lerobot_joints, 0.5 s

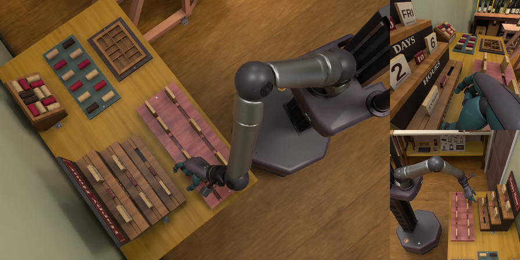R joints 5 58 36 100 74 -66 5, 625 86 103, 56 12 -82, 21 -98 0, 41, tips 15 8 124, 15 85 125, 6 43 69, -10 41 60, -22 40 54. Torso joints 753. Base. Camera 626 193 1465, -8 -18 -98, -90 43 0
{"j1.pos": 5.1, "j2.pos": 57.9, "j3.pos": 36.3, "j4.pos": 99.7, "j5.pos": 74.0, "j6.pos": -65.5, "j7.pos": 5.1, "grip.pos": 43, "thumb_x.pos": 14.8, "thumb_y.pos": 7.6, "thumb_z.pos": 124.4, "index_x.pos": 14.5, "index_y.pos": 84.6, "index_z.pos": 125.3, "middle_x.pos": 6.3, "middle_y.pos": 42.6, "middle_z.pos": 69.1, "ring_x.pos": -10.3, "ring_y.pos": 40.8, "ring_z.pos": 60.4, "little_x.pos": -22.0, "little_y.pos": 40.3, "little_z.pos": 54.3, "t1.pos": 753.4, "forward.pos": 0.0, "left.pos": 0.0, "turn_left.pos": 0.0}

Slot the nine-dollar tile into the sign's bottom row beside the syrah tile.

{"j1.pos": 2.6, "j2.pos": 57.4, "j3.pos": 36.2, "j4.pos": 111.1, "j5.pos": 72.0, "j6.pos": -69.5, "j7.pos": 17.2, "grip.pos": 42, "thumb_x.pos": 14.8, "thumb_y.pos": 7.7, "thumb_z.pos": 124.4, "index_x.pos": 14.6, "index_y.pos": 84.7, "index_z.pos": 125.2, "middle_x.pos": 6.3, "middle_y.pos": 43.6, "middle_z.pos": 74.1, "ring_x.pos": -10.3, "ring_y.pos": 40.0, "ring_z.pos": 66.1, "little_x.pos": -21.5, "little_y.pos": 39.6, "little_z.pos": 58.4, "t1.pos": 753.4, "forward.pos": 0.0, "left.pos": 0.0, "turn_left.pos": 0.0}
